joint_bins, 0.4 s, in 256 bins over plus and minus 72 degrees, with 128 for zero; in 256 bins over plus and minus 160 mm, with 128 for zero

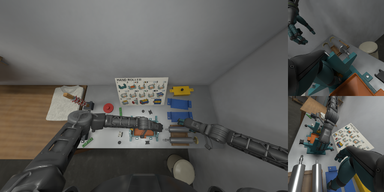R joints 15 92 -73 129 42 -10 4, 264 -293 992, 1 0 -100, 58 81 0, 75, tips 15 2 124, 24 90 125, 6 93 125, -10 40 66. L joints 46 17 -109 90 49 -27 -11, 249 -102 870, 1 -3 -100, 13 99 -3, 23, tips 15 -28 125, 21 -69 126, 4 -63 125, -13 -65 122. Torso joints 584. Base. Head 0 69. Camera 216 0 1722, 36 0 -93, 0 -100 0

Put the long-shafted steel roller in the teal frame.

133 129 113 131 54 123 206 152 128 132 128 127 124 128 128 125 128 128 128 127 128 128 128 128 128 128 128 96 128 132 128 128 126 128 128 123 128 128 124 128 128 128 128 128 128 128
